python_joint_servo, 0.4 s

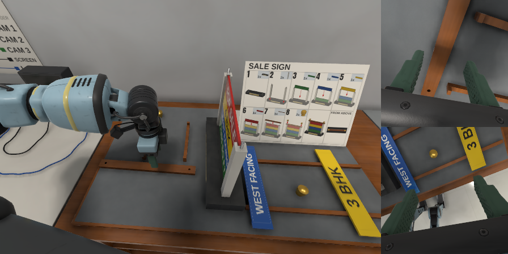R joints 127 62 -73 118 -83 104 -124, 450 -298 341, 21 0 -98, 2 -100 0, 76. L joints 110 46 -97 109 -98 80 -11, 472 212 91, 0 0 -100, 97 26 0, 55. Torso joints 412. Base. Head 15 46. Camera 189 21 559, 67 18 -72, 26 -97 0
right.servo_j([2.221, 1.075, -1.279, 2.053, -1.443, 1.816, -2.166])
right.gripper.move(0.076)
left.servo_j([1.923, 0.803, -1.699, 1.902, -1.705, 1.403, -0.197])
left.gripper.move(0.055)
torso.move(0.412)
base.move(0.000, 0.000, 0.000)
head.move(0.262, 0.803)

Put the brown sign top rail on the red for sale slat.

right.servo_j([2.220, 1.076, -1.280, 2.054, -1.444, 1.815, -2.166])
left.servo_j([1.898, 0.825, -1.716, 1.902, -1.733, 1.373, -0.299])
